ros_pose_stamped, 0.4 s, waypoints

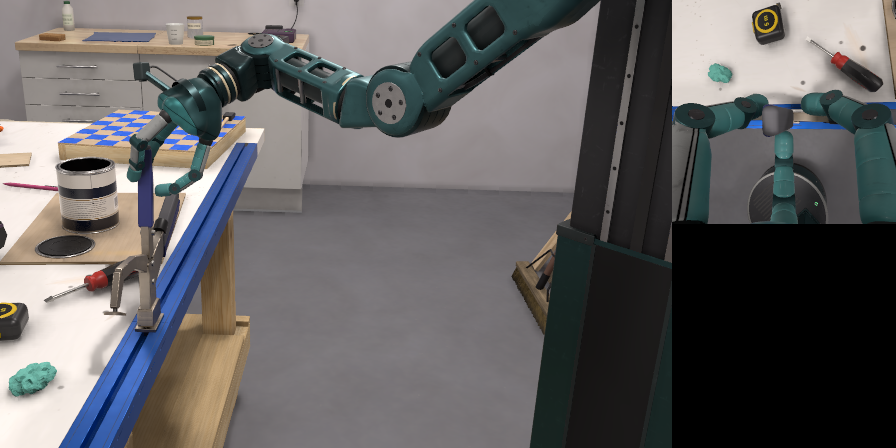R 321 -559 1093, 51 -28 -81, -85 -26 -45, 34, tips 0 -25 152, 23 13 152, -23 13 152. Camera 871 416 1440, -64 -68 -36, -73 68 2
pose: {position: {x: 0.3213, y: -0.5587, z: 1.0931}, orientation: {x: -0.734, y: 0.605, z: -0.303, w: 0.057}}
gripper: {position: 0.0345}
thumb: {thumb_x: 0.0000, thumb_y: -0.0245, thumb_z: 0.1521}
index: {index_x: 0.0226, index_y: 0.0130, index_z: 0.1520}
middle: {middle_x: -0.0226, middle_y: 0.0130, middle_z: 0.1520}

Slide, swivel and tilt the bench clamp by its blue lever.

pose: {position: {x: 0.3212, y: -0.5586, z: 1.0934}, orientation: {x: -0.734, y: 0.605, z: -0.303, w: 0.056}}
gripper: {position: 0.0260}
thumb: {thumb_x: 0.0000, thumb_y: -0.0235, thumb_z: 0.1522}
index: {index_x: 0.0188, index_y: 0.0106, index_z: 0.1520}
middle: {middle_x: -0.0187, middle_y: 0.0105, middle_z: 0.1520}
